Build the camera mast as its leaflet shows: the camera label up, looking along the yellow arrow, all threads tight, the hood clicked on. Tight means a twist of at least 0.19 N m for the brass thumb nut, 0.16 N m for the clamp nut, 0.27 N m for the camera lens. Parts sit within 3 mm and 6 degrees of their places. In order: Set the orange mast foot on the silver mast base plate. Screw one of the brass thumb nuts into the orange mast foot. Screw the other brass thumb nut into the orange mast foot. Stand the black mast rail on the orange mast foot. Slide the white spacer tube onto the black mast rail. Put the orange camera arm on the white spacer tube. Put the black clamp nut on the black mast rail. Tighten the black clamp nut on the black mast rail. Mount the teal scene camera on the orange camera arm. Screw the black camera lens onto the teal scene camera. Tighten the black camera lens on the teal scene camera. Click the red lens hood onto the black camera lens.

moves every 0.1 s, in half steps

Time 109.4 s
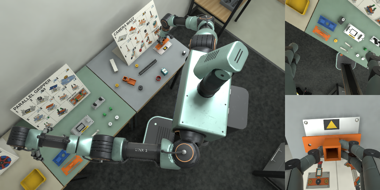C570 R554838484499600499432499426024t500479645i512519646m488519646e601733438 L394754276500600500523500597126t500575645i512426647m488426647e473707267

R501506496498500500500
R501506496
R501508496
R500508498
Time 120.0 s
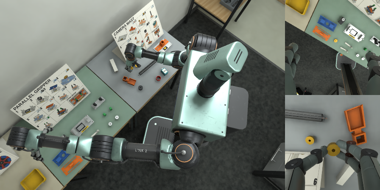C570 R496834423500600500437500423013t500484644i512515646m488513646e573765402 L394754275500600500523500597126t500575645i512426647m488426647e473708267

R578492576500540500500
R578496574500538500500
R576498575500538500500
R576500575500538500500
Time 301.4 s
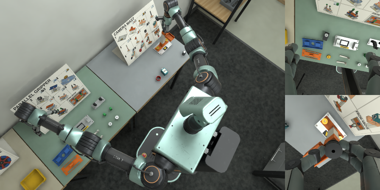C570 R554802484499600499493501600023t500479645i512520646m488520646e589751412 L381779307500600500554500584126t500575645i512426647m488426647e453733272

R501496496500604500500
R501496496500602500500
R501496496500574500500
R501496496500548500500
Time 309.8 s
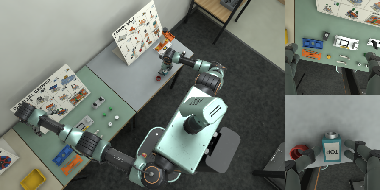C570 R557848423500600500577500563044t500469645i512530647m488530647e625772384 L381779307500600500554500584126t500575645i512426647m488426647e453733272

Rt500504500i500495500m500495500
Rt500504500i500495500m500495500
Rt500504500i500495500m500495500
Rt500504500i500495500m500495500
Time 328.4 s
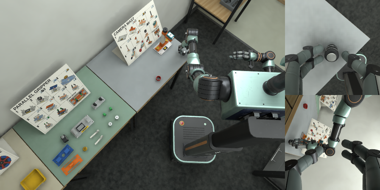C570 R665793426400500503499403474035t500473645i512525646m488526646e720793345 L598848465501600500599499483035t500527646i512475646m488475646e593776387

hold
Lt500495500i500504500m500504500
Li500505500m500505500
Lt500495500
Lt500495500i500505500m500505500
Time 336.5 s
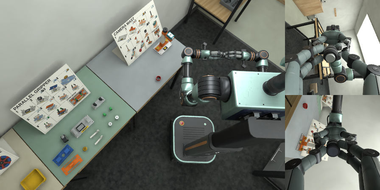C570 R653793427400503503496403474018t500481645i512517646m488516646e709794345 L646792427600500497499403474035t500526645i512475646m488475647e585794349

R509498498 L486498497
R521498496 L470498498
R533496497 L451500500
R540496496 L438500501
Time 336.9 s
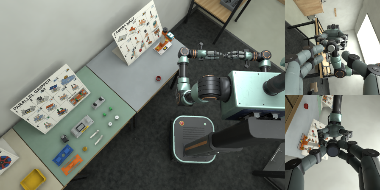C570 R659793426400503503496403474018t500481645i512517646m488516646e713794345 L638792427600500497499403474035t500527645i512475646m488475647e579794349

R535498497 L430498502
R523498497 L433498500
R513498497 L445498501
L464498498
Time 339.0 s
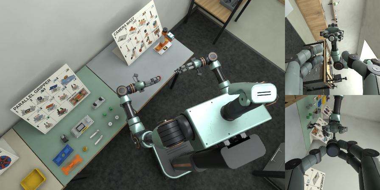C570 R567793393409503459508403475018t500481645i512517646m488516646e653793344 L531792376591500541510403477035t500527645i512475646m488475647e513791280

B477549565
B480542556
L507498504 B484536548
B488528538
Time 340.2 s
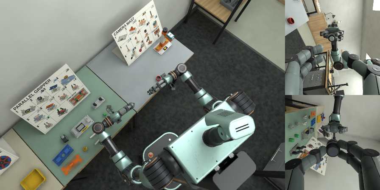C570 R528793361421503439513403478018t500481645i512517646m488516646e623793333 L497792337579500561515403479035t500527645i512475646m488475647e501791240

hold
hold
R501500515513506499500
R498502530529514498500
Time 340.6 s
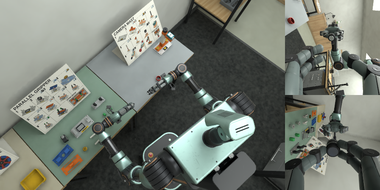C570 R528793363420506441512404474018t500481645i512517646m488516646e623793334 L497792337579500561515403480035t500527645i512475646m488475647e500791240

R496502550547524498500
R498506569564532495500t500521491i500484494m500483494
R504508578573534495500
R511508584575534495500t500524489i500482493m500481493
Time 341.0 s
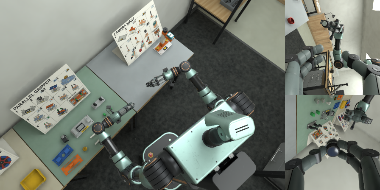C570 R527795377410529467500425434018t500481645i512517646m488516646e629792336 L497792337579500561515403479035t500527645i512475646m488475647e500791240

R518510588577534494500t500526487i500480491m500479491
R523510587575534491500t500527486i500479490m500478490
R532510591578534488500
R538510590577530486500i500479491
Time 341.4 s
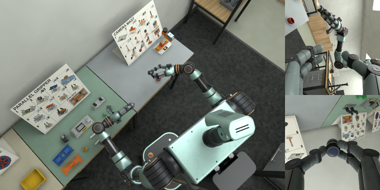C570 R531798398410541511477474406018t500482644i512516646m488516646e636792334 L497792337579500561515403479035t500527645i512475646m488475647e500791240

R545512587576528481500
R552514584576526477500
R556514583580524472500
R561516580578520467500
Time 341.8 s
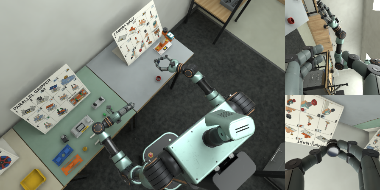C570 R542801419422537551461534415017t500482644i512516646m488516646e640792331 L497792337579500561515403479035t500527645i512475646m488475647e500791240

R562516576577516465500
R566520575576516461500
R571520572566514469500
R571520568553510481500
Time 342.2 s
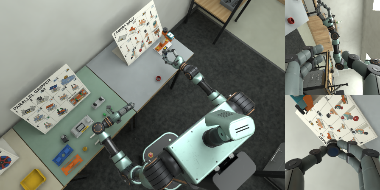C570 R556804437436520574468581451017t500482644i512516646m488516646e644790332 L497792337579500561515403479035t500527645i512475646m488475647e500791240

R576522567545508489500
R580522566542508493500
R574520558547502479500
R566518547556498459500
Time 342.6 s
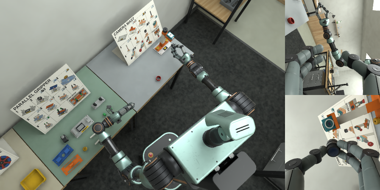C570 R573808451439499579478596484017t500482644i512517646m488516646e648787339 L497792337579500561516403480035t500527645i512475646m488475647e500791240

R550510533561492441500t500524489i500481492m500479492
R536506522559488435500t500520492i500484494m500483494
R521502519546488446500t500522490i500482493m500481492
R506500520531492461500t500525487i500480491m500478490
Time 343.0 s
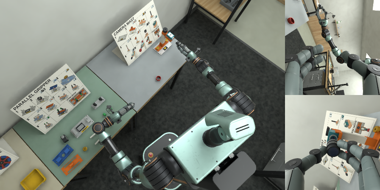C570 R581810457431494572519595526018t500482644i512517646m488517647e650783347 L497792337579500561516403480035t500527645i512475646m488475647e500791240

R497498516517496479500t500524488m500479491
R492498511t500518492i500485494m500484494
hold
hold
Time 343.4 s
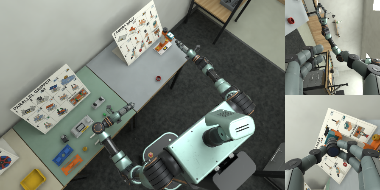C570 R580811460429495570527590533018t500482644i512517646m488516647e647783350 L497792337579500561515403480035t500527645i512475646m488475647e500791240

hold
hold
R500496498
R498496500
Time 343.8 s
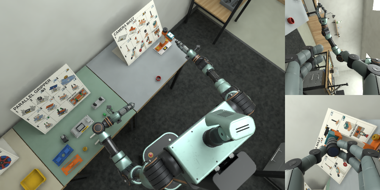C570 R580811460429495570527590533018t500481644i512517646m488516647e647783350 L497792337579500561516403480035t500527645i512475646m488475647e500791239

R494496501
R491496502498498500500
R491496504498498498500
R493496505
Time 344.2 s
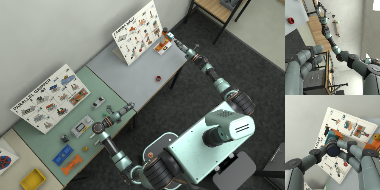C570 R578810461428497570527591533018t500481644i512517646m488516647e646783351 L497792337579500561516403480035t500527645i512475646m488475647e500791240

R491496502498498498500
R491496502
R491494504
R491496504498500500500
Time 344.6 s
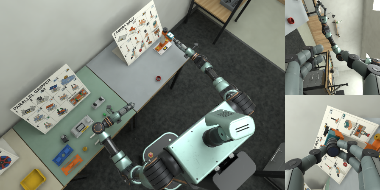C570 R576810462428498569528590532018t500481644i512517646m488516647e645783352 L497792337579500561516403480035t500527645i512475646m488475647e500791240

R491496504
R493496505
R495496505
R493498505
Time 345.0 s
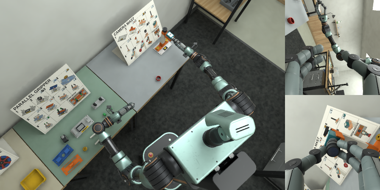C570 R575810464428499569528591531018t500481644i512517646m488516647e643782353 L497792337579500561516403479035t500527645i512475646m488475647e500791240

R500498498t500523490i500482493m500480492
Rt500524489i500481492m500480491
hold
hold
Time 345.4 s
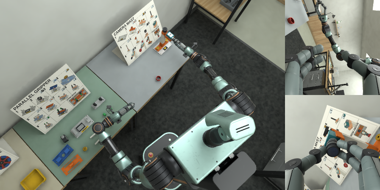C570 R575810464428499569528591531018t500481644i512516646m488516646e643782353 L497792337579500561516403479035t500527645i512475646m488475647e500791240

hold
hold
R498498498469498532500t500522490i500482493m500481493
R498498500435496566500t500519492i500485494m500484494
R500498500422496578500t500520492i500484494m500483494
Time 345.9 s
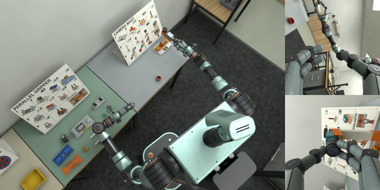C570 R575810464427498568497600500018t500481644i512516646m488516646e643782354 L497792337579500561516403479035t500527645i512475646m488475647e500791240

R500496500422496578500t500523490i500482493m500481492
R500496500425496576500t500526488i500480491m500479491
R500498500424496578500t500527487i500479491m500478490
R500498500422496578500
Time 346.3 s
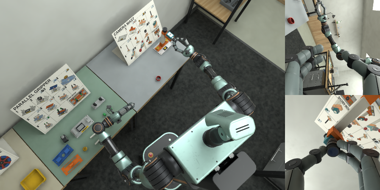C570 R575810464427496568447566447018t500481644i512516646m488516646e642782354 L497792337579500561516403480035t500527645i512475646m488475647e500791240

R500498500422496578500
R500498500422496578500
R500498500423496576500
R500498498422496578500
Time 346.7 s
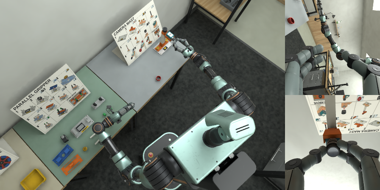C570 R575810464428495569432489428018t500482644i512516646m488516646e641782354 L497792337579500561516403480035t500527645i512475646m488475647e500791240

R500498498422496580500
R500500498422496580500
R498498498422496578500
R498498498422496578500
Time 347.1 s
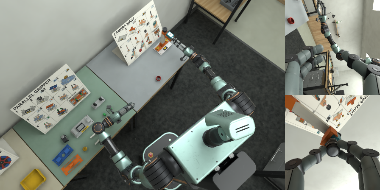C570 R575810464429494570463419455018t500482644i512516646m488516646e641783354 L497792337579500561516403479035t500527645i512475646m488475647e500791240

R500500498422496578500
R501500496422496580500t500524489i500481492m500480491
R499498496422496580500t500526487i500479491m500477490
R498498498422496580500
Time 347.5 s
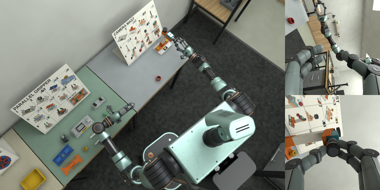C570 R575810464430495571520403512018t500482644i512516646m488516646e641783353 L497792337579500561516403480035t500527645i512475646m488475647e500791240

R498498498422496580500
R498498498425496576500
R498496498425494576500t500525488i500480491m500479491
R500496498425494576500t500526487i500479491m500477490
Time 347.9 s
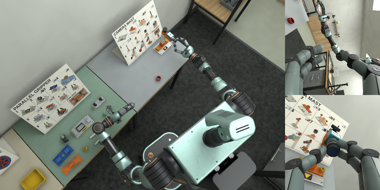C570 R575810464430497571563450560018t500482644i512516646m488516646e642783353 L497792337579500561516403479035t500527645i512475646m488475647e500791240

R500498498425496572500
R500498498425496572500
R500496498427496575500t500521491i500483493m500482493
R500496498448498554500t500510496i500492497m500491497
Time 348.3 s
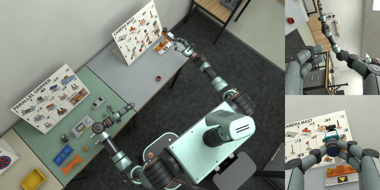C570 R575810463429498570568524569018t500481644i512516646m488516646e643783353 L497792337579500561516403479035t500527645i512475646m488475647e500791240

R500498498477500522500t500499500i500501500m500501500
R500498498493500505500t500498500i500502500m500502500
Rt500498500i500503500m500503500
R500498498523500478500t500498500i500503500m500503500
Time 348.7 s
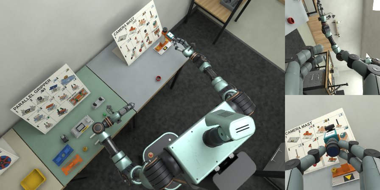C570 R575810463429499570567528568024t500478645i512519646m488519647e643783353 L497792337579500561516403479035t500527645i512475646m488475647e500791240

R500498498554502448500t500498500
R500498498570504431500t500499500
R500498498575504426500t500501500i500501500m500502500
R500498498575504426500t500500501i500502500m500502500
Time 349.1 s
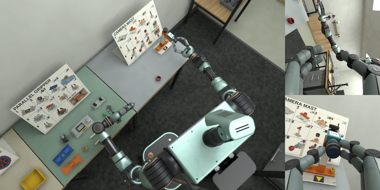C570 R575810464430497571565457563026t500478645i512521646m488521647e642783353 L497792337579500561515403479035t500527645i512475646m488475647e500791240

R500498498575504428500t500499501m500502500
R502498498575504426500
R502498498577504424500t500499500
R500496498578504422500t500499500
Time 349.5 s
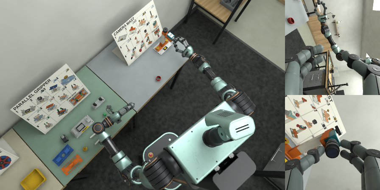C570 R575810464430495571524405518029t500476646i512523646m488523647e642783353 L497792337579500561516403480035t500527645i512475646m488475647e500791239

R500496498578504422500
R502496498577504424500
R502496498577504424500
R500496498578504422500
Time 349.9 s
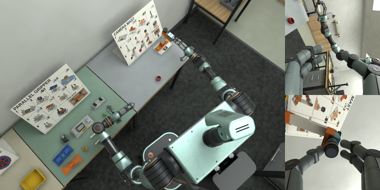C570 R575810464429494570468414460030t500476646i512523646m488523647e641783354 L497792337579500561516403480035t500527645i512475646m488475647e500791239

R500496498578506422500
R500496498578504422500
R500496498578504422500
R500496498580504423500
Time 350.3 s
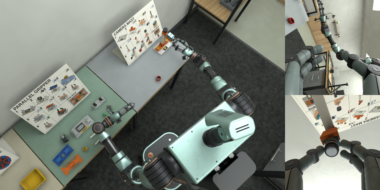C570 R575810464428494569433481428030t500476646i512523646m488523647e641782354 L497792337579500561516403480035t500527645i512475646m488475647e500791239

R501498496577504424500
R501496496578504422500
R501496496580506421500
R500498498580504423500
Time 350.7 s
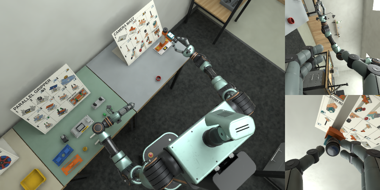C570 R575810464427496568443560443030t500476646i512523646m488523647e642782354 L497792337579500561516403480035t500527645i512475646m488475647e500791239

R498498498578504422500
R498496498578504420500
R499498496580504423500
R501498496579504425500
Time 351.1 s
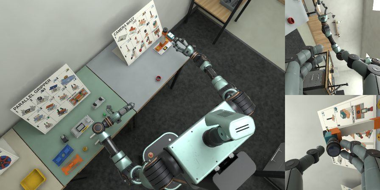C570 R575810464427497568492600495030t500476646i512523646m488523647e643782354 L497792337579500561516403480035t500527645i512475646m488475647e500791239

R499498496580506423500
R499498496563504436500t500505500i500496501m500494500
R500498498531502468500
R502496498510500492500t500505500i500499500
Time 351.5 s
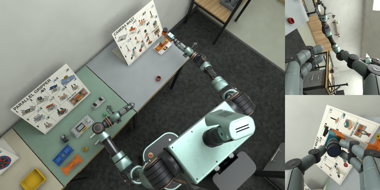C570 R575810464428499569528591531023t500480646i512521647m488519647e643782353 L497792337579500561516403480035t500527645i512475646m488475647e500791239

Rt500505500i500501500m500494500
Rt500504499i500495499m500496499
Rt500514494i500486496m500488495
Rt500524488i500478492m500479491
Rt500526486i500478491m500478490
Rt500520491i500483494m500484493
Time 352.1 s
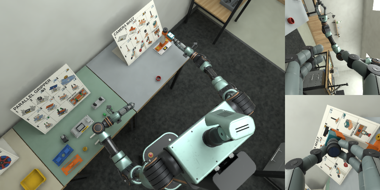C570 R575810464427499569528591531018t500483645i512519647m488516646e643782353 L497792337579500561516403480035t500527645i512475646m488475647e500791239

Rt500518491i500484494
R499496496
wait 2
R500496498
R500496498497500504500
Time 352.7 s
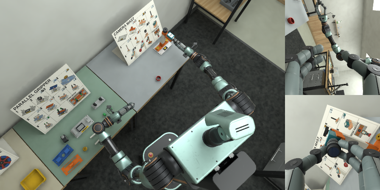C570 R575810463428499569528591531018t500482645i512519646m488516646e643782353 L497792337579500561516403480035t500527645i512475646m488475647e500791239

R500496498471498529500
R501496496441496559500
R502496498425496574500
R502496498424496578500t500520491i500483494m500484494
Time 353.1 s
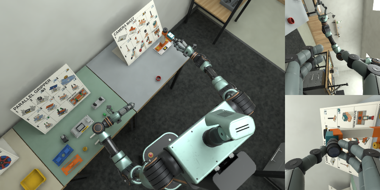C570 R575810464427498568492600494018t500482645i512519646m488516646e643782354 L497792337579500561516403480035t500527645i512475646m488475647e500791239

R500496498422496578500
R500496498420496577500t500523489i500481493m500481492
R502496498422496578500t500526487i500479491m500479491
R502498498422496580500t500523489i500481493m500481492
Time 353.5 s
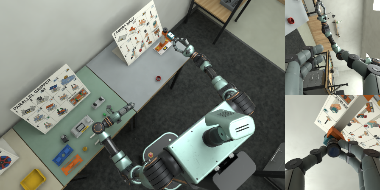C570 R575809464427496568444560443018t500483645i512519646m488516646e642782354 L497792337579500561516403480035t500527645i512475646m488475647e500791239

R500498498422496580500t500525487i500479491m500479491
R501498496422496578500t500527486i500478491m500478490
R501498496423496576500
R501498496423496576500
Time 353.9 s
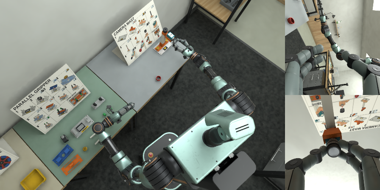C570 R575810464428494569433479428017t500483645i512518646m488516646e642782354 L497792337579500561516403480035t500527645i512475646m488475647e500791239

R500498498422496578500t500524488i500480492m500481491
R500498498424496578500t500527486i500478491m500478490
R501498496425496576500
R501500496422496578500t500522490i500482493m500482493
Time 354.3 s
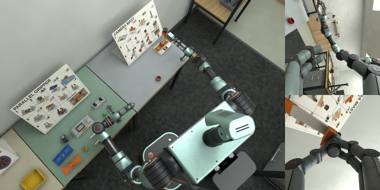C570 R575810464429494570468414461017t500483645i512518646m488516646e641783353 L497792337579500561515403480035t500527645i512475646m488475647e500791239

R501498496422496578500t500521490m500483493
R501498496420496579500t500520491i500484494m500484494
R500498498422496578500t500523489i500481493m500482492
R500496498425496576500t500526487i500479492m500479491
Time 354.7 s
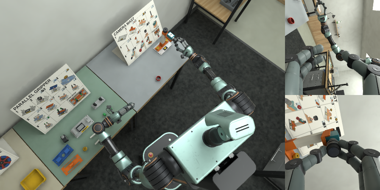C570 R575810464430496571525405518018t500482645i512518646m488516646e642783353 L497792337579500561515403480035t500527645i512475646m488475647e500791239

R499496496425496576500t500523489i500481493m500482492
R499496496425496576500t500527486i500478491m500478490
R501496496425496574500
R501496496427496573500
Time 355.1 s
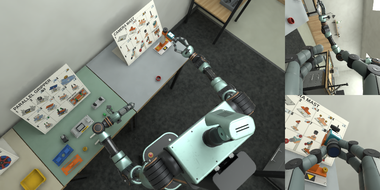C570 R575810464430497571565456562017t500483645i512518646m488516646e642783352 L497792337579500561515403480035t500527645i512475646m488475647e500791239

R501496496425496576500t500524488i500480492m500481491
R501496496425496574500
R501496496446496554500t500512496i500490497m500490497
R501498496476498526500t500499500i500500501m500500501
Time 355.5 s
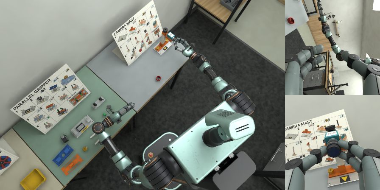C570 R575810464429499571568527569018t500482645i512518646m488516646e643783353 L497792337579500561516403480035t500527645i512475646m488475647e500791239

Rt500498500i500502500m500502500
R500496498498500502500t500498500i500503500m500503500
R500496498518500481500t500498499i500503499m500503499
R500498498551502452500
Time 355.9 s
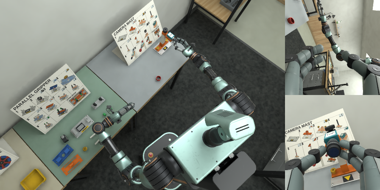C570 R575810464429499570568523569024t500479645i512521647m488520647e643783353 L497792337579500561516403480035t500527645i512475646m488475647e500791239

R500498498569504433500
R500498498575504426500m500501500
R500498498573504427500
R500498498575504426500t500499500m500502500
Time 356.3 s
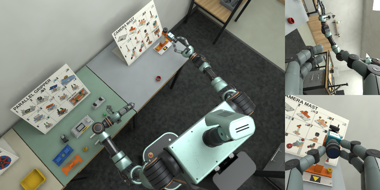C570 R575810464430497571563450560026t500478644i512523646m488521646e642783353 L497792337579500561516403480035t500527645i512475646m488475647e500791239

R502498498575504426500t500498501
R502498498575506424500
R500498498577506424500
R500498498577504424500
